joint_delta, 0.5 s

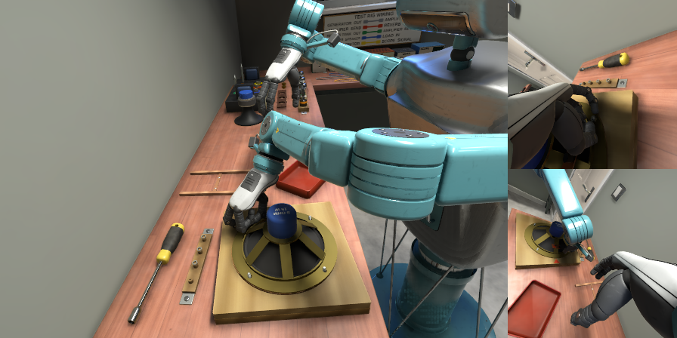R joints 123 50 -71 123 94 -83 43, 459 -136 1063, 0 0 -100, 83 56 0, 81, tips 15 -1 124, 21 94 126, 4 95 126. L joints 116 12 -104 93 69 -96 120, 581 72 876, 0 0 -100, -76 -65 0, 0, tips 9 -36 106, 28 -57 108, 7 -44 76. Torso joints 177. Base. Camera 575 529 1310, -3 -85 -53, -99 10 -10

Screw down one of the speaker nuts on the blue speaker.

R500500500500500500500501t500500500i500500500m500501500 L500500500501500500500503t511502499i490498500m500500499
